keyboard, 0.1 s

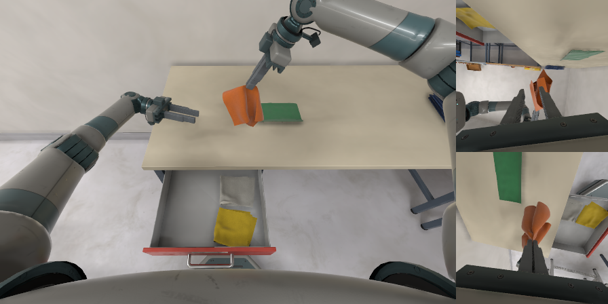R 75 386 541, -40 91 15, -4 14 -99, 2. L -135 536 543, 97 9 -21, 18 23 96, 39. Base. Head 0 55. Camera 1508, 0 82 57, 100 0 0

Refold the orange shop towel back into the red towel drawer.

R> x2 L> d14 r1 s1 k1 e1 l1 x3
